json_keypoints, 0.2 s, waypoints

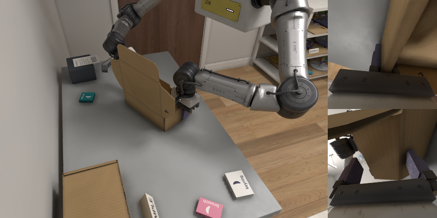R 475 -29 112, -11 88 -45, 6 -45 -89, 94. L 419 186 25, 0 0 -100, 13 -99 0, 9. Base. Camera 884 670 633, -46 -60 -66, -80 60 1
{"right": {"points": [488.0, -135.4, 166.2, 471.7, -3.6, 162.6, 478.0, -54.9, 61.0]}, "left": {"points": [419.4, 186.0, 144.8, 421.2, 171.4, 24.8, 417.5, 199.9, 24.7]}, "base": [0.0, 0.0, 0.000]}

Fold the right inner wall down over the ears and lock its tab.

{"right": {"points": [487.8, -142.3, 153.5, 472.8, -19.6, 131.8, 477.0, -53.0, 65.9]}, "left": {"points": [419.0, 184.0, 143.7, 420.6, 172.3, 23.7, 417.5, 196.4, 23.7]}, "base": [0.1, -0.1, -0.001]}
